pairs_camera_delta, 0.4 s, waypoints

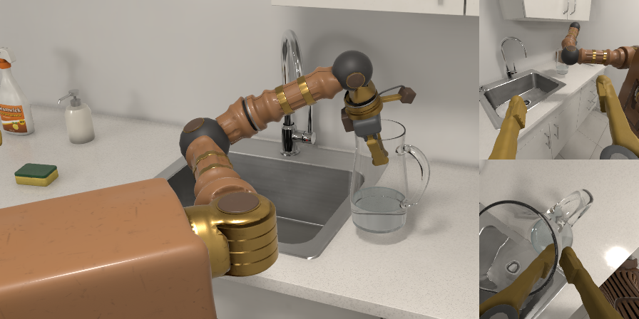R 273 -7 1490, 34 73 60, -9 66 -75, 3. L -443 -31 1373, 97 -8 22, 23 16 -96, 100. Camera 1034, -8 -90 -43

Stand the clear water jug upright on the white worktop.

R: position x=+42 y=+40 z=-32 rotation rx=+0.9 ry=+2.9 rz=+0.8 grip=-3 | L: position x=-1 y=+0 z=-1 rotation rx=+0.1 ry=-0.1 rz=+0.0
